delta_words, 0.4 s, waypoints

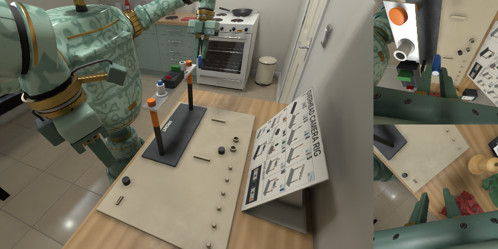R -166 259 234, 12 99 9, 66 -1 -75, 30. L 39 278 757, -15 95 -29, 87 -1 -50, 17. Base. Camera 632, -3 64 77, 100 5 0

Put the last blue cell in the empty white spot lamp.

R right 0 L left 67 up 28 away 29 cw 7 close 9 B500500500
